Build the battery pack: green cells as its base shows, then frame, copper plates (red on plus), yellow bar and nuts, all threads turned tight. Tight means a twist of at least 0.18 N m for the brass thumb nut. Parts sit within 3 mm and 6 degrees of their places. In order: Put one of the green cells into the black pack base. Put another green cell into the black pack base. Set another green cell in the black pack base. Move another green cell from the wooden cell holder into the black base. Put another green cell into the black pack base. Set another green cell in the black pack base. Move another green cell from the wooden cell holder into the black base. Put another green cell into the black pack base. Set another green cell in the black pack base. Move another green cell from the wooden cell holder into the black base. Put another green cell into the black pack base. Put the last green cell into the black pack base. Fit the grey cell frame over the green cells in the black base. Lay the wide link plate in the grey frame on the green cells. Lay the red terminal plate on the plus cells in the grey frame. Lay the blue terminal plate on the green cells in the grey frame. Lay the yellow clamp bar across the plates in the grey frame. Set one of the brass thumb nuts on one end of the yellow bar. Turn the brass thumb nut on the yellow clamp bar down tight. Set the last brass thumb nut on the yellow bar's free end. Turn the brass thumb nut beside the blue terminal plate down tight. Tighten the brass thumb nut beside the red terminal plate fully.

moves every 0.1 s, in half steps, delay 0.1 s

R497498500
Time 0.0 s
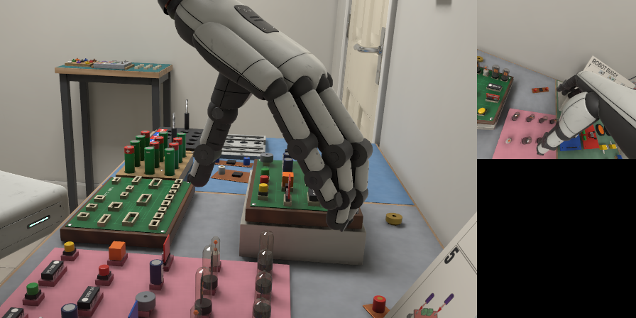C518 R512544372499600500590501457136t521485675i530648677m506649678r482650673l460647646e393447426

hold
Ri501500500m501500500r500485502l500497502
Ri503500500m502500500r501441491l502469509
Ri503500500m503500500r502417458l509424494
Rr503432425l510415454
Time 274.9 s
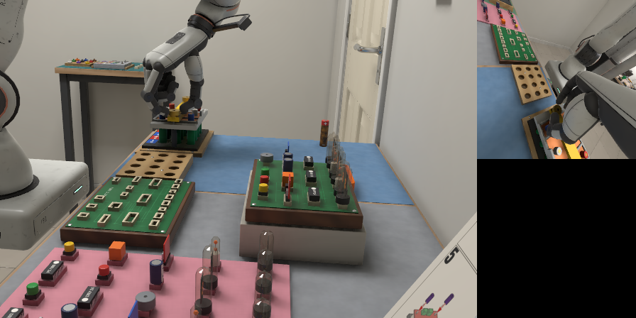C518 R469561522500600500423500437012t524543655i525591657m509562605r486557594l470555584e410460494

R499498499
hold
hold
hold
R499500499t500504500i500495500
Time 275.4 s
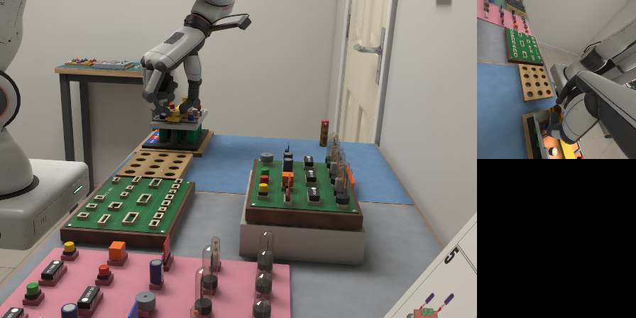C518 R469561522500600500426500433012t524543655i525591657m509562605r486557594l470555584e410460494

R497500500
Rt500504500i501494500
Rt501502498i501496498r500500499
Rt501510495i502489494m500500497r500500496l501501497
R499498499500502500500t502517491i503483490m500500495l501501496
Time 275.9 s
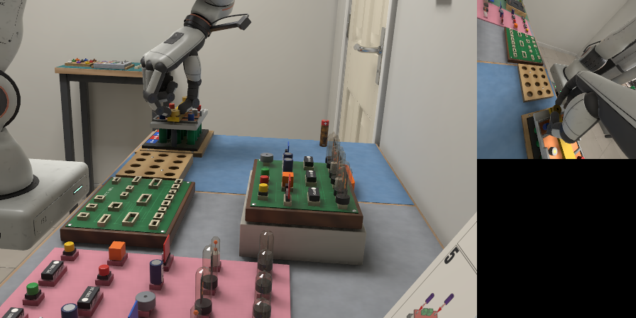C518 R469561522500600500425500433008t525545655i525587657m509562605r486557593l470555584e410460494

R499498499500518500500t502519491i504482490r500500496
R499498499500536500500t502520491i504480490m500500495r500500496l501501496
R499498499500542500500t502516493i502484492m500500496r500500496
R499498499500536500500m500500496r500501496l500501497
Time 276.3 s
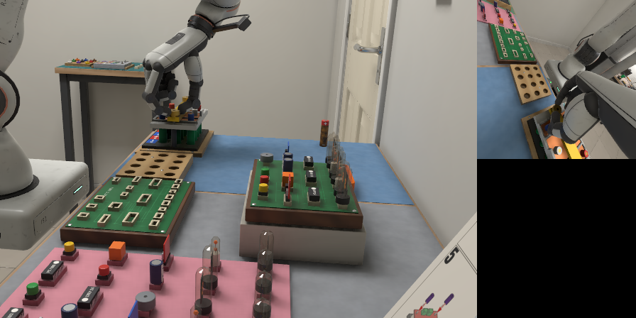C518 R469561522500600500413500451006t522546654i526586656m509562597r486557587l470557578e412461494

R499498499500522500500i502485493m500500496r500501496l500500497
Rt505511496i502490496m500500496r499501496l500501497
Rt505510496i502491496m500500496r499501496l500501497
Rt505512495i502489495m500501496r499501497l500501497
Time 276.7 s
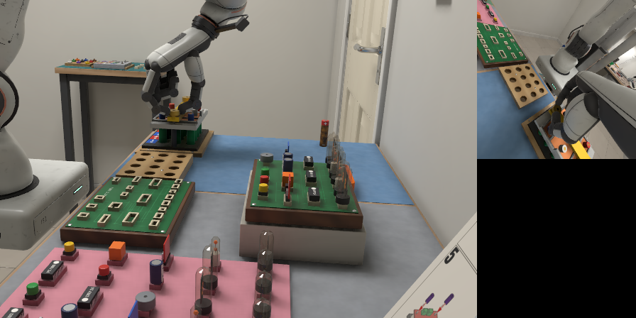C518 R469561522500600500409500459006t522546654i526586656m509562593r486558583l470558575e413461493

R499498499500502500500t505515493i502486493r500502498l500501498
R499498499500514500500t505517492i502484492m500502498r500502498
R500498497500524500500t505519491i503482491
R500498497500528500500t506520490i504481490r499502499
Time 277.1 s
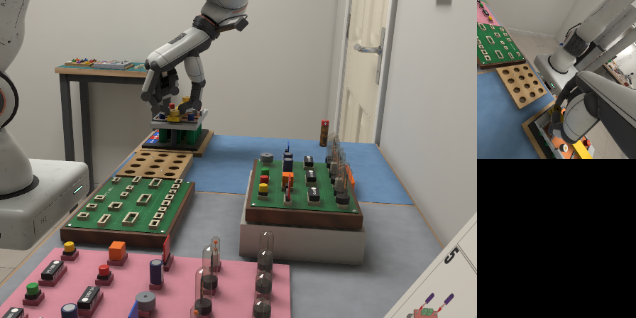C518 R469561522500600500406500465007t522546654i525586656m509564589r486560580l469559573e413461493

R500498500501526499500
R500500500501516499500
hold
hold
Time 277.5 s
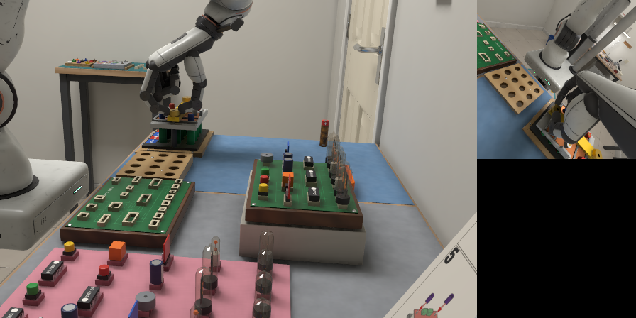C518 R469561522500600500402500479007t521547654i527586657m509564589r485561580l469559572e413461492

R500500497500512500500
R500500497500522500500
R499500499501524499500t509519491
R500500500501522499500
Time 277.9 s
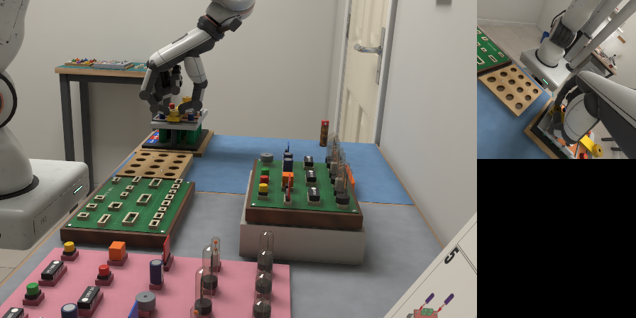C518 R469561522500600499401500490007t519547654i527586657m509564589r485561580l469559572e413461491

R500500500501516501500
hold
hold
R500500500501512499500
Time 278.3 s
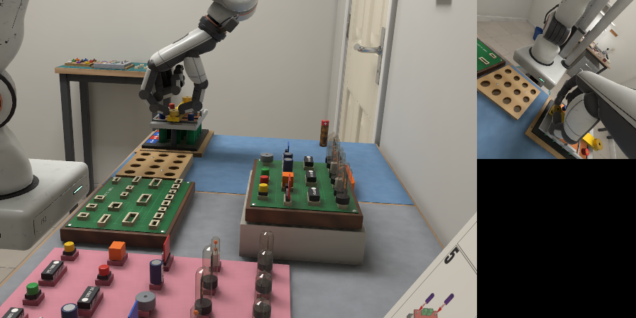C518 R469561522499600500400499496007t519547654i528586657m509564589r485561580l469559572e414461490

R500500500501524499500t512520491
R500500500501526499500
R500500500500524500500
R499500501500516500500
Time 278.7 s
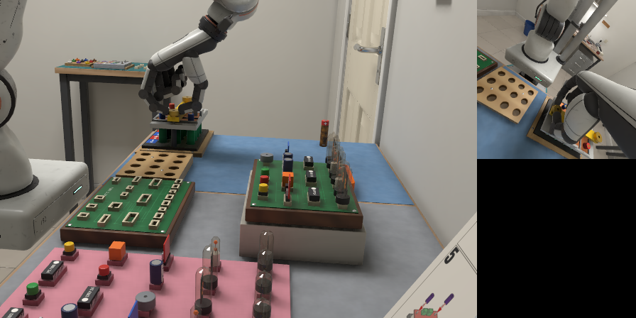C518 R469561522500600500400500509007t520547654i528586657m509564589r485561580l469559572e413460489

hold
hold
R499500501t508515493i501485492
Rt503505498i500495498
Rt500499500i500501500
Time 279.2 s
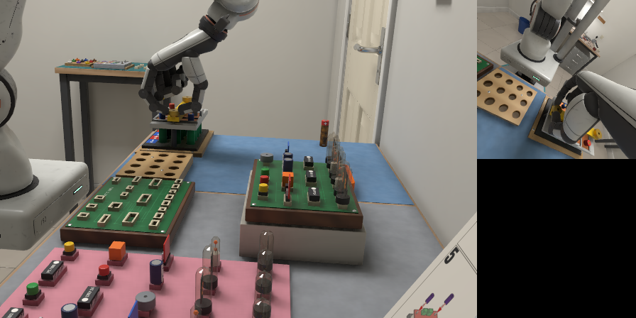C518 R469561522500600499401500513007t522547654i528586657m509564589r485561580l469559572e413460488

R500500503
Rt499498500i500502500
Rt499497500i500503500
Rt500496500i500504500
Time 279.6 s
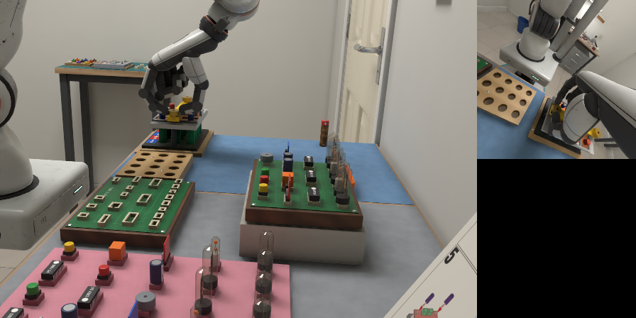C518 R470561522500600500401500514011t522544654i528589657m509564589r485561580l469559572e413460489

Rt500497500
Rt501499500i499502499m500499505r500499502l500499502
Rt501500500i498500499m500498510r500500505l501497507
R500498497501496499500t502501501i498499500m500497511r501498506l500498505
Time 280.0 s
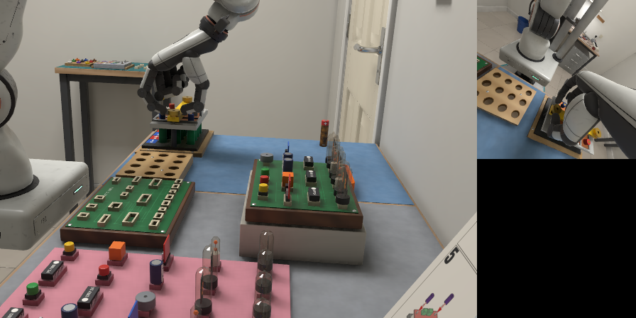C518 R470561522500600500401500514014t522542654i527592657m509563592r485560581l469559574e413460489

R499498496501478499500m500500508r501495507l501498507
R497500494500456500500i499499500m500500506r500496506l501499506
R497500497499430501500r500498505l501499505
R499500499499408501500m500500503
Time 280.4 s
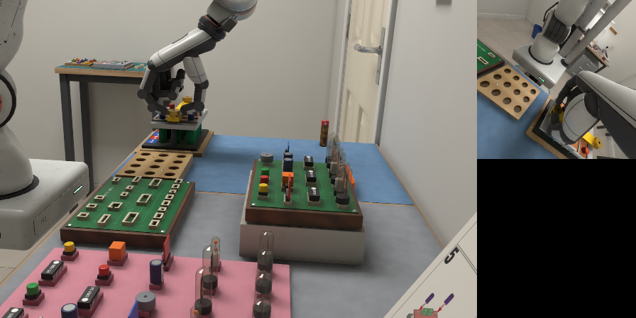C518 R469561522500600500400500490012t524543655i525591657m509562603r486556590l469556583e413460490

R497500500499396499500r500501502l501500501
R497500500499388499500r500501502
R499498499497388500500
R499498499497388500500
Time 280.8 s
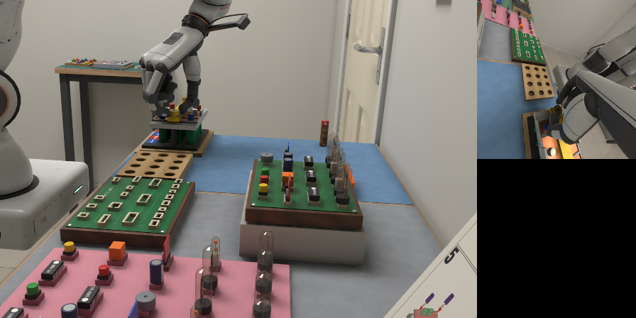C518 R469561522500600501437501423012t524543655i525591657m509562605r486557593l470556584e409460494

R499498499499386499500
R499498499499386499500
R499498499499386499500
R499498499499386499500
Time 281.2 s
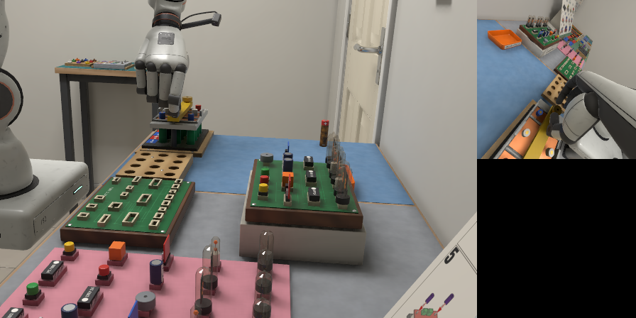C518 R470561522499600501517501401013t524542655i525591657m509562605r486557593l470556584e395456487

R497498500500392497500t500501499
R497498500500400497500
R499498499500420497500
R497498497503442497500
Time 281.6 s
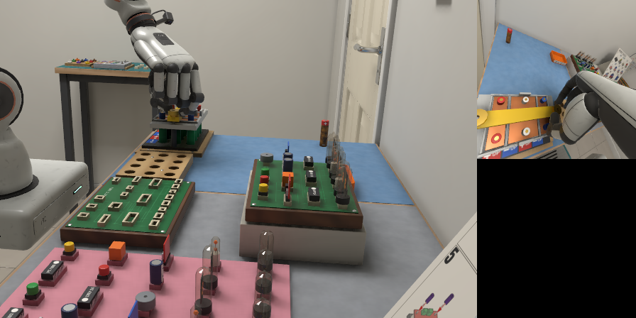C518 R470561522499600499584500446012t524543654i525591657m509562605r486557593l470556584e374457466

R499498499503468497500
hold
hold
hold
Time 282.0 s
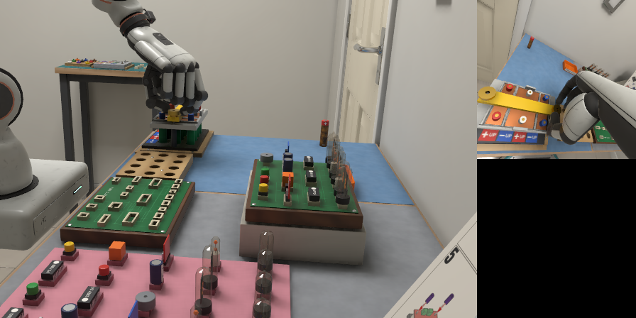C518 R469561522500600500591500459012t524543654i525591657m509562605r486557593l470556584e370459462

hold
Rt500502501i500497500
Rt500504500i500495500
Rt500504500i501495500
Rt500499500i501495500
Rt500502499i500496498m500500499
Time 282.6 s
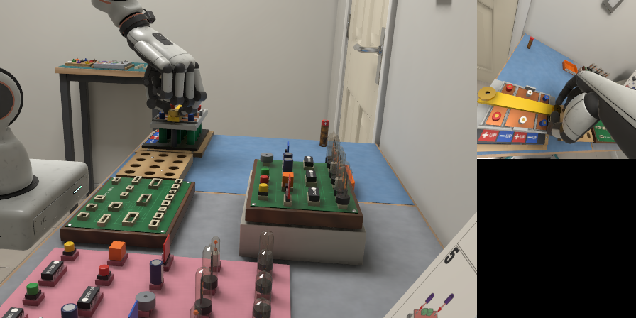C518 R469561522500600500591500459008t524545655i525587657m509562605r486557593l470556584e369459462

Rt501511495i502489494m500500496r500501497l500500497
Rt502519491i503483490m500499495r500500496l501500496
Rt502520491i503482490m500500495r500500496
Rt502521491i504481491m500500495r499500496l501501496
Rm500500496r499500496
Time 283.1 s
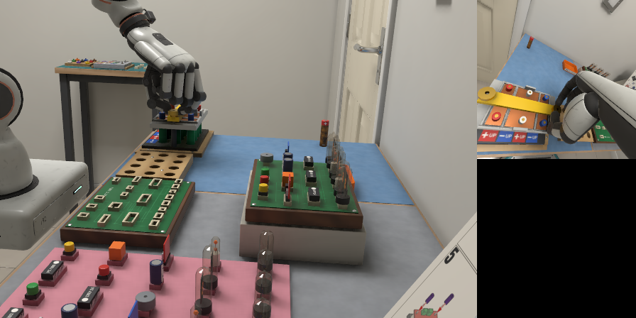C518 R469561522500600500591500459006t525546654i525586656m509561600r486557589l470556581e369459462

Ri504481490m500500496r500501496l501501497
Rm500500496r500501496l500501497
R500500500500502500500m500500496r500501496l500501497
R500500500500518500500m500500496r500501496l500501497
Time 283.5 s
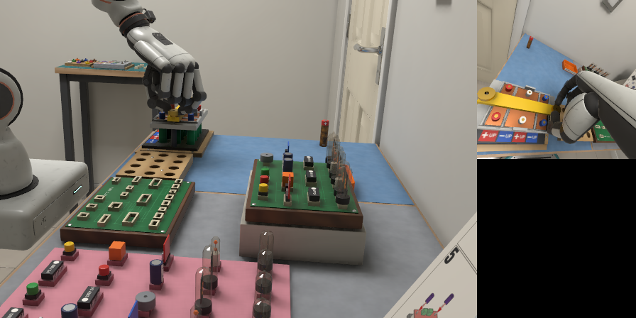C518 R469561521500600500591500458006t525546655i527586657m509562595r486558585l470557576e369459462

R501500499500534500500
R501500499499540501500t503520490m500502498r499502498l500501498
R499500499499536501500
R500500497500522500500
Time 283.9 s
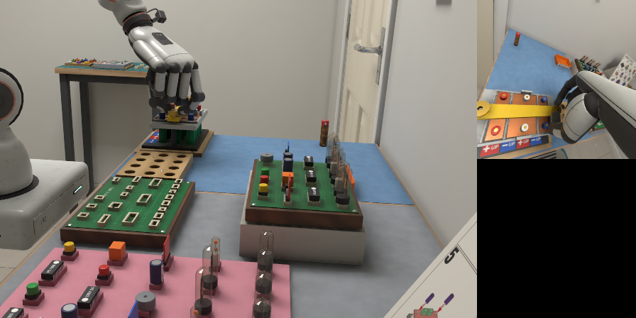C518 R470561522500600500578500438006t521547655i527586657m509563590r486559580l469559573e377457468

Rt508520490m500501499r500502499
hold
hold
R500500497499514501500
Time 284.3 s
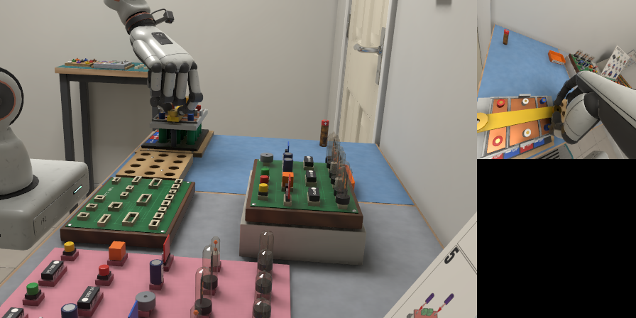C518 R469561522500600500575500433007t520547655i527585657m509564589r486561580l469559572e377457469

R500500497499528501500
R499500499500530500500
R499502496501526501500t511521490
R499502496501516501500
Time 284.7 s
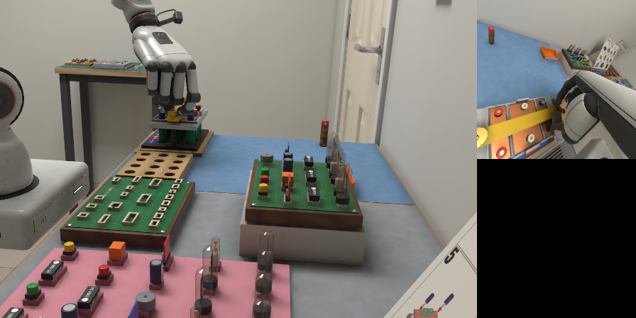C518 R470561522500600500561500421007t518547654i528586657m509564589r486561580l469559572e382456474

hold
R497502494500504500500
Rt512521490
hold
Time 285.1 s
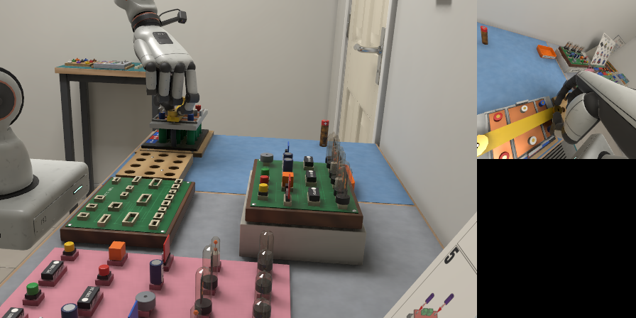C518 R470560522501600500559500419007t519547654i528586657m509564589r486561580l469559572e382456474

R497502494499504501500
R497502494499514501500t512521490
R497502497500522500500
R496502496500526500500
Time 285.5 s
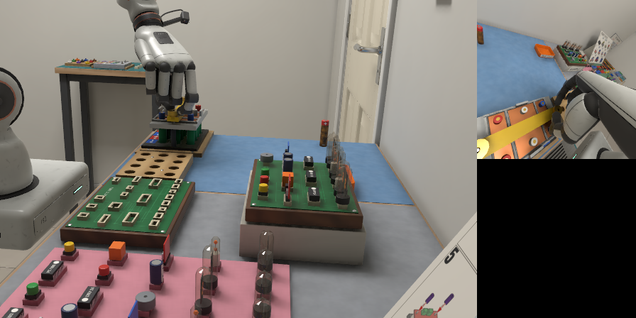C518 R470561522500600500555500416007t521546655i528586657m509564589r486561580l469559572e383456475

R496502496501524501500
Rt512522489
R493500496500506500500t506520490
hold
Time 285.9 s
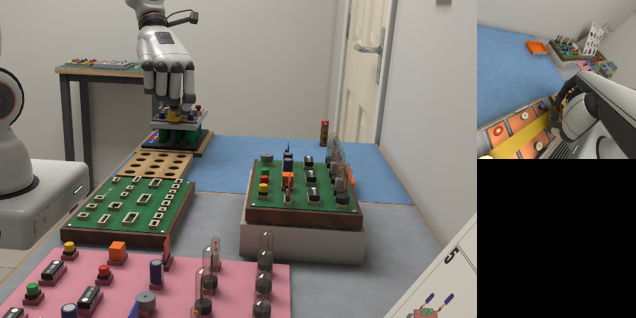C518 R470561522500600500545500410005t527548654i528585657m509564589r486561580l469559572e386456479

hold
R494500494t503514493i501486493
R496500496t501505498i500495498
R491500494t500499500i500501500
R489500492i500502500
Rt500498500i500502500
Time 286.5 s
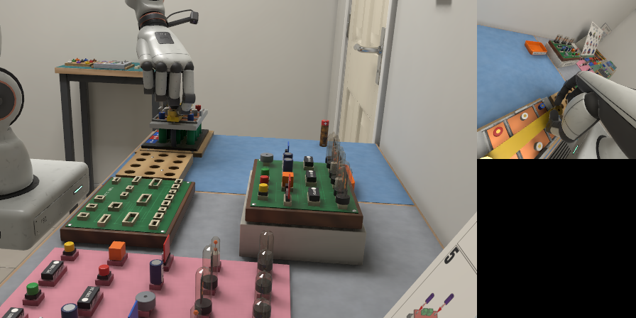C518 R470561522500600500544500410006t528547655i528586657m509564589r486561580l469559572e387456479

Rt500497500i500502500
Rt499495500i499504499m500499502r500499502l500499502
Rt497495500i498505499m500499508r500500505l501497504
Rt497498500i498503500m500497511r500499506l501497508
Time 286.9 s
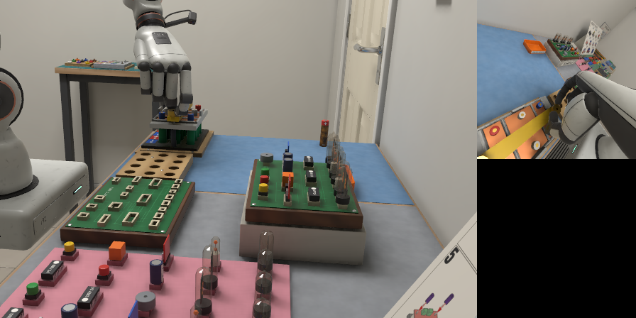C518 R469561521500600500543500410013t528543655i527590656m509563590r486560581l469558574e386456478

Ri498501500m500498510r500499504l501499505
Rt499501500m499500507r500496506l500500503
Ri499499500m499501505r500497505l501500502
R501498499t499500500r500498505l501500502
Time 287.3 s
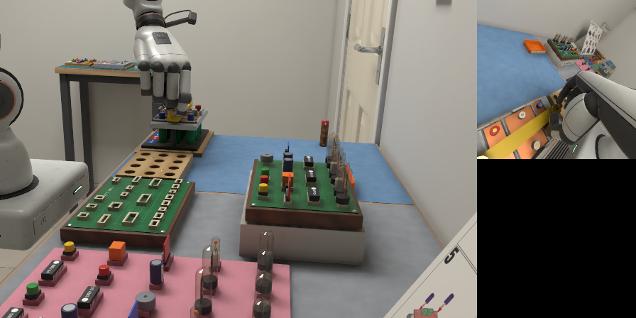C518 R469561521500600500543500410014t525542655i525592656m509562604r486557590l469556580e386456478

Rr500500503l501500502
Rr500500503l500500503
hold
hold
R501500499500488500500t500501500
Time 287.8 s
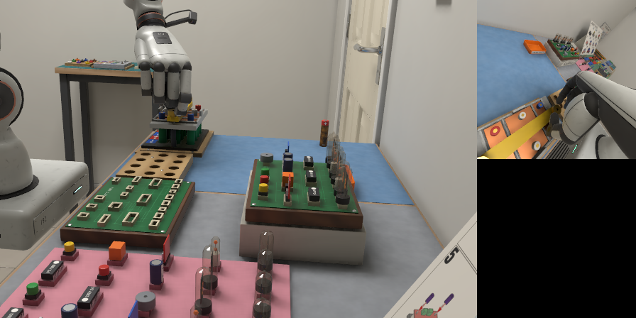C518 R469561522500600500543500410014t524542655i524592657m509562605r486557594l469556584e386456478

R501500499500472500500t500503499i500496499m500500498r500501498l501500499
R499500499500458500500t500501500i500499500m500500501r500501500l501500500
R499498499500446500500t500502499i500497499m500500499r500500498l501500499
R500498497501440499500t500499500i500500501m500500502r500500501l500500501
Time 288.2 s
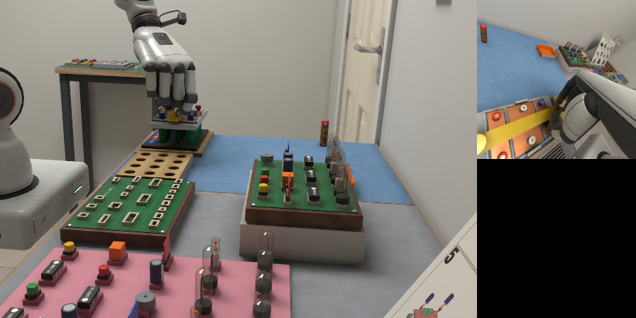C518 R469561522500600500564500423011t524543654i525591656m509561604r486557593l470556584e382456474

R500498497501440499500i500499500
R499498496501452499500t500499501i500501500
R500498497501468499500
R499498499501482499500
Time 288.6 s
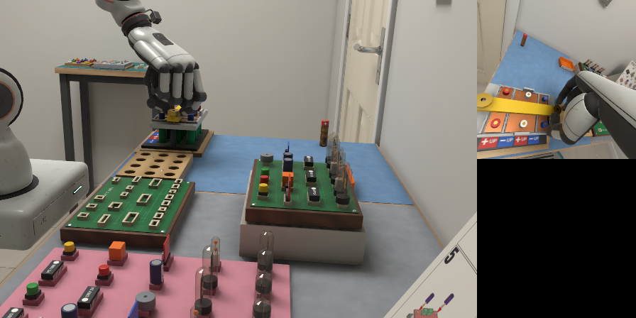C518 R469561521500600500590500456012t524543655i525591657m509561605r486557594l470556584e371458463

Ri500499500
hold
hold
Rt500505500i501495500
hold
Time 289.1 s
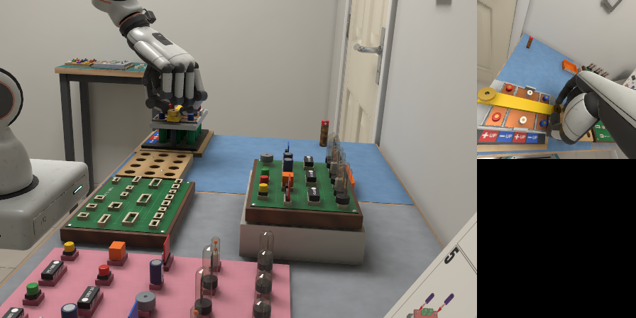C518 R469561521500600500591500458011t525544655i525590657m509561605r486557594l470556584e370459462

R497500497i500495500
Rt500501498i500497498
R500500497t501509495i502489494m500500497r500500497l500500497
R500500497500504500500t501516492i503482491m500499495r500500496l501500496
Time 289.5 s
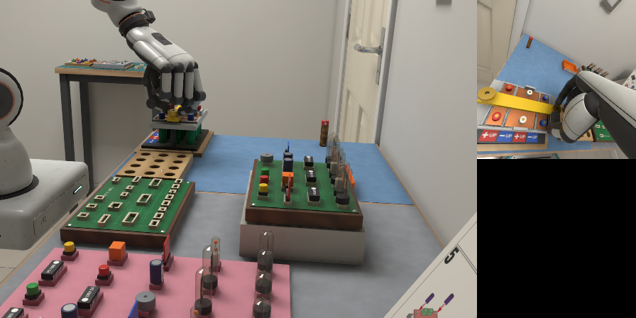C518 R469561521500600500591500458007t525546654i525587656m509561605r486557593l470556584e369459461

R499498499500520500500t502519491i504481490r500500496l501501496
R500498500500536500500t502520491i504481490m500500495r500500496l501501496
R500500500500540500500m500500495r500500496
R500500500500536500500i501481490m500500496r499500496l501501497
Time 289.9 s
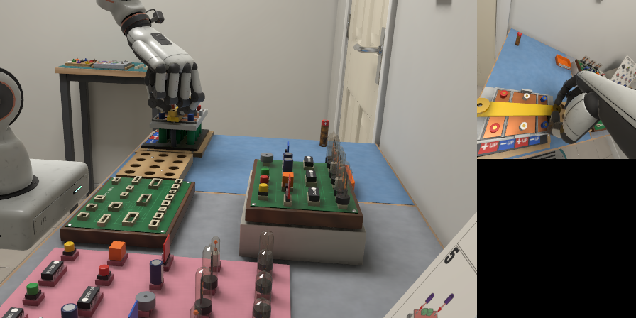C518 R469561521500600500582500442005t524547654i528585656m509561599r486557588l470557579e373458464

R500500500499522501500m500500496r499501496l500501497
R499500499499508501500t506520491m500500496r500501496l500501497
Rt509520491m500500496r500501496l500501497
Rm500501497r500501497l500501497
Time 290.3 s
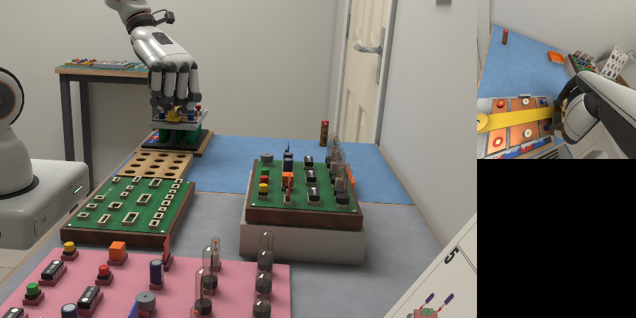C518 R470561522500600500574499433005t519547654i525586657m509561592r486558583l470558574e378457469

R496500496501506501500
R496500496501516501500m500502498r499502498
R497500497500526500500
R497500497500530500500
